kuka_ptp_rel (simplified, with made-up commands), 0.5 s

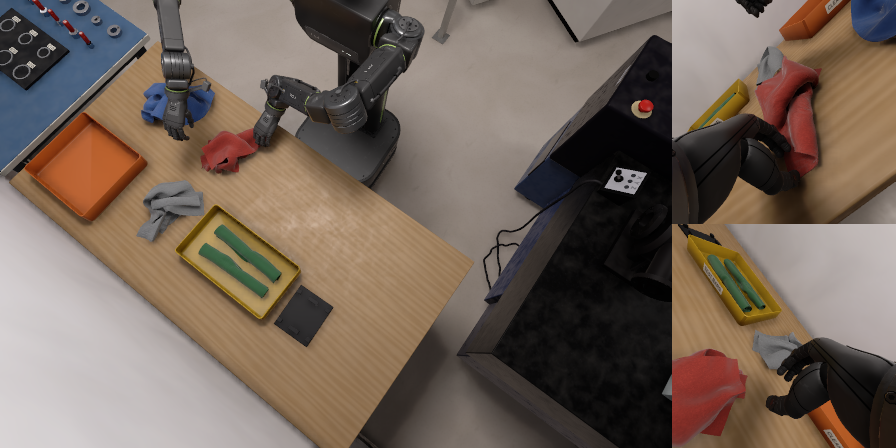R joints 112 50 -113 98 -99 51 -141, 597 -209 972, 0 1 -100, 97 25 0, 28, tips 13 19 105, 18 59 105, 3 60 105, -10 60 102, -23 62 92. L joints 102 4 -120 113 48 -71 119, 436 -69 833, 3 -3 -100, -99 10 -3, 25, tips 12 -21 104, 18 -58 105, 4 -59 105, -11 -57 102, -23 -59 92. Torso joints 649. Base. Camera 877 506 2095, -24 -16 -96, -55 84 0

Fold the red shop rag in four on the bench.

R: PTP_REL {A1 0.04, A2 0.03, A3 0.01, A4 0.08, A5 -0.03, A6 0.03, A7 0.05}
R: GRIP(28.0)
L: PTP_REL {A1 0.03, A2 0.01, A3 0.01, A4 0.07, A5 0.00, A6 -0.04, A7 0.04}
L: GRIP(14.5)
L: SET_thumb({thumb_x 0.8, thumb_y -5.9, thumb_z -1.2})
L: SET_index({index_x -0.9, index_y 3.7, index_z -1.2})
L: SET_middle({middle_x 0.0, middle_y 4.1, middle_z -0.8})
L: SET_ring({ring_x 0.0, ring_y 2.4, ring_z 0.0})
L: SET_little({little_x 0.0, little_y 2.2, little_z 0.0})
